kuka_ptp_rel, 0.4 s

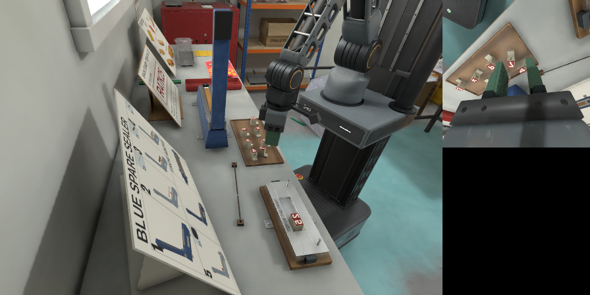R joints -9 28 115 1 36 57, 465 70 93, 1 1 -100, 75 66 1, 33. Torso joints 483. Base. Camera 924 498 511, -43 -67 -61, -85 52 3

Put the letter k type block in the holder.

PTP_REL {A1 11.54, A2 -5.86, A3 10.32, A4 -0.43, A5 -4.33, A6 -35.39}
